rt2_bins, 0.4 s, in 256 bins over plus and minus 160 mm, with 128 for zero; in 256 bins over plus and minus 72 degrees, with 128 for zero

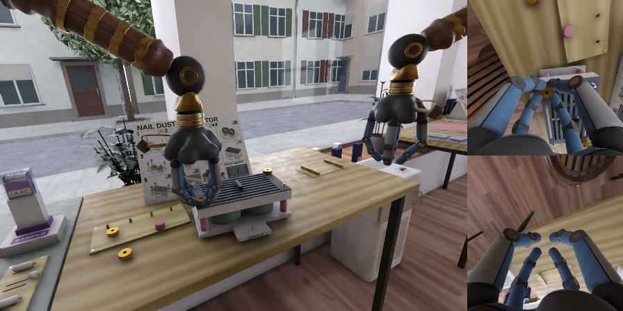R 314 -477 147, 0 0 -100, 94 33 0, 30, tips 0 -25 178, 25 0 179, 0 25 178, -25 0 179. L 479 58 114, 0 1 -100, 90 43 0, 22, tips 0 20 179, 15 5 176, 0 -21 178, -26 -1 180. Base. Camera 8 219 378, 83 -47 -31, -51 -86 -6

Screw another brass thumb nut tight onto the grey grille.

0 128 128 128 128 128 128 215 128 128 128 128 128 128 128 128 128 128 128 128 128 129 128 128 128 131 223 127 138 133 139 132 134 132 115 134 112 123 135 128 128 128
